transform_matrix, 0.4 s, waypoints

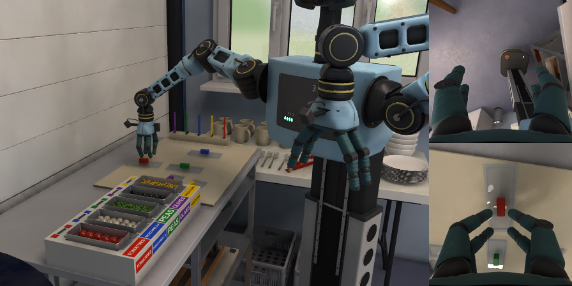R 147 -716 65, 0 0 -100, -80 -60 0, 24, tips 18 -20 131, 19 20 131, -19 20 131, -19 -20 131. L 347 220 338, 0 0 -100, 0 -100 0, 112, tips 19 66 131, 19 -66 131, -19 -66 131, -19 66 131. Base. Camera 965 608 619, -63 -71 -32, -75 66 1
right matrix: 0.600 -0.800 -0.005 0.147 -0.800 -0.600 0.003 -0.716 -0.005 0.002 -1.000 0.065; gripper: 0.024; thumb: 0.018 -0.020 0.131; index: 0.019 0.020 0.131; middle: -0.019 0.020 0.131; ring: -0.019 -0.020 0.131
left matrix: 1.000 0.000 -0.002 0.347 0.000 -1.000 0.000 0.220 -0.002 0.000 -1.000 0.338; gripper: 0.112; thumb: 0.019 0.066 0.131; index: 0.019 -0.066 0.131; middle: -0.019 -0.066 0.131; ring: -0.019 0.066 0.131
base: 0.000 0.000 0.000

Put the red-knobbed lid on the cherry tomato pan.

right matrix: 0.600 -0.800 -0.005 0.146 -0.800 -0.600 0.004 -0.716 -0.006 0.002 -1.000 0.035; thumb: 0.018 -0.021 0.131; index: 0.019 0.021 0.131; middle: -0.019 0.021 0.131
